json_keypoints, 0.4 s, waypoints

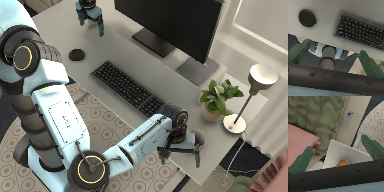R 203 -646 226, -9 -37 -93, -50 82 -28, 110. L 414 42 281, 0 0 -100, 9 -100 0, 110. Camera -179 -781 1124, 45 37 -81, 67 -74 3
{"right": {"points": [213.2, -601.6, 337.2, 235.0, -699.0, 244.1, 170.6, -592.0, 207.9]}, "left": {"points": [413.1, 41.7, 401.4, 419.1, -23.1, 281.5, 408.0, 106.5, 281.4]}}

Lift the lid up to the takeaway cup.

{"right": {"points": [237.2, -549.0, 308.4, 284.8, -654.5, 236.1, 183.8, -587.6, 188.9]}, "left": {"points": [410.1, 94.1, 358.4, 424.7, 31.0, 238.2, 394.7, 157.5, 238.5]}}
